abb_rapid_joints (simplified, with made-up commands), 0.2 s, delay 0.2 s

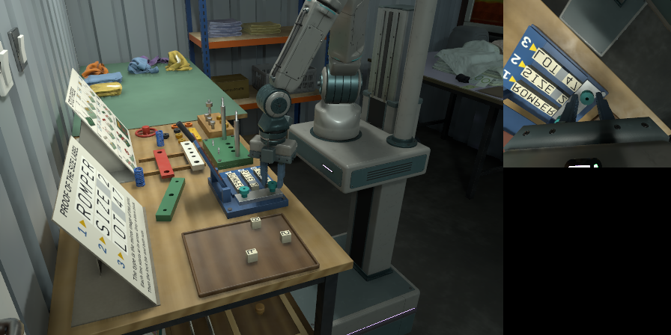R joints -63 27 -40 135 36 29 130, 365 165 61, 0 -1 -100, -71 71 0, 33. Torso joints 480. Base. Camera 760 982 569, -34 -82 -46, -92 39 -1
MoveAbsJ [-63.4,26.6,-39.6,135.1,35.8,28.7,129.6], v10, fine, tool0;
g_MoveTo 32.6;
Set_torso [479.7];
Set_base [0.0,0.0,0.0];

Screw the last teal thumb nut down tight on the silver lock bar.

MoveAbsJ [-70.7,16.9,-46.8,132.4,19.8,37.7,128.5], v300, fine, tool0;
g_MoveTo 59.6;
